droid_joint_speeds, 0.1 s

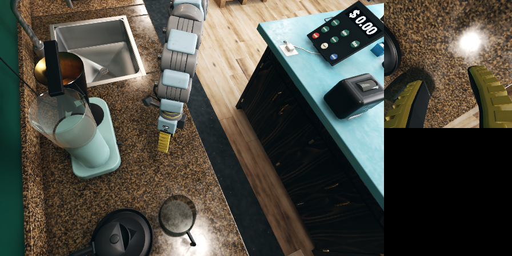R joints 69 25 -21 3 -12 -25 99, 707 -458 192, 23 -16 -96, -77 57 -28, 53. Torso joints 491. Base. Camera 984 -553 857, -40 26 -88, 36 93 11

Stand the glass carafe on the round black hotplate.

[0.03, -0.01, -0.03, 0.01, -0.03, -0.01, 0.01, 0.43, 0.000, 0.288, 0.001, 0.00]
